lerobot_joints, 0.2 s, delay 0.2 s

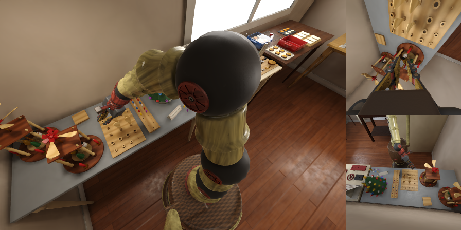R joints -26 9 5 119 62 32 38, 498 375 1007, 19 62 -76, -83 -31 -46, 20. Torso joints 112. Base. Camera 40 167 1590, 50 -21 -84, -38 -92 0
{"j1.pos": -26.1, "j2.pos": 8.6, "j3.pos": 5.0, "j4.pos": 119.3, "j5.pos": 61.8, "j6.pos": 32.2, "j7.pos": 38.3, "grip.pos": 15, "t1.pos": 111.7, "forward.pos": 0.0, "left.pos": 0.0, "turn_left.pos": 0.0}

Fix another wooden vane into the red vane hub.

{"j1.pos": -28.2, "j2.pos": 19.9, "j3.pos": -0.9, "j4.pos": 108.9, "j5.pos": 25.4, "j6.pos": 39.7, "j7.pos": 79.0, "grip.pos": 15, "t1.pos": 111.7, "forward.pos": -0.1, "left.pos": -0.1, "turn_left.pos": 0.0}
